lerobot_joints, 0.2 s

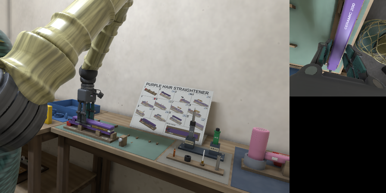R joints 140 2 43 114 -42 -44 154, 579 97 74, 0 -1 -100, -100 -7 0, 43. Torso joints 491. Base. Camera -101 -634 368, 85 50 -16, 52 -85 10
{"j1.pos": 139.7, "j2.pos": 2.2, "j3.pos": 43.1, "j4.pos": 114.5, "j5.pos": -42.4, "j6.pos": -43.6, "j7.pos": 153.9, "grip.pos": 39, "t1.pos": 491.1, "forward.pos": 0.0, "left.pos": 0.0, "turn_left.pos": 0.0}

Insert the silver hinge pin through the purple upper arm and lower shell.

{"j1.pos": 140.0, "j2.pos": 2.4, "j3.pos": 43.2, "j4.pos": 114.5, "j5.pos": -42.2, "j6.pos": -44.0, "j7.pos": 153.7, "grip.pos": 45, "t1.pos": 491.2, "forward.pos": 0.0, "left.pos": 0.0, "turn_left.pos": 0.0}
